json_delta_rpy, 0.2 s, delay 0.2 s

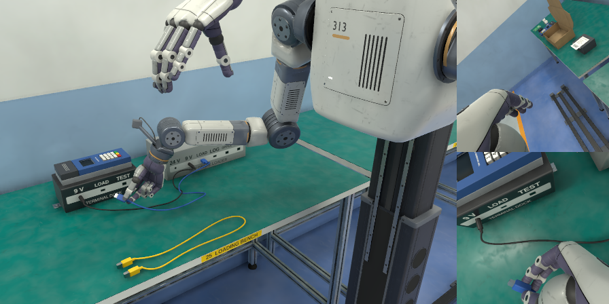R 441 -475 91, 82 19 -54, -34 -59 -73, 4, tips 15 37 124, 24 56 126, 6 55 125, -10 43 56, -22 42 51. L 449 -46 526, 0 0 -100, -100 0 0, 96, tips 15 12 123, 21 -106 124, 4 -106 125, -13 -107 122, -28 -104 102. Base. Camera 742 472 677, -51 -75 -43, -82 57 -1

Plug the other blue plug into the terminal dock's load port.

{"right": {"position": {"x": 1.8, "y": -10.0, "z": -1.2}, "rotation": {"roll": 5.3, "pitch": -3.0, "yaw": -5.4}, "grip": 0.00}}
